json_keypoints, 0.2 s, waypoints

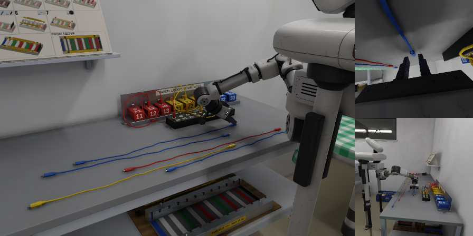R 689 -124 28, -2 -76 -65, 100 -3 -1, 24. Base. Camera -209 723 511, 79 -49 -36, -52 -85 0
{"arm": {"points": [692.2, -32.8, 105.6, 667.3, -123.9, 28.3, 711.5, -125.0, 28.1]}, "base": [0.0, 0.0, 0.000]}

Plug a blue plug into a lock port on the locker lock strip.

{"arm": {"points": [691.6, -36.7, 95.6, 666.8, -127.8, 18.3, 711.1, -128.9, 18.1]}}
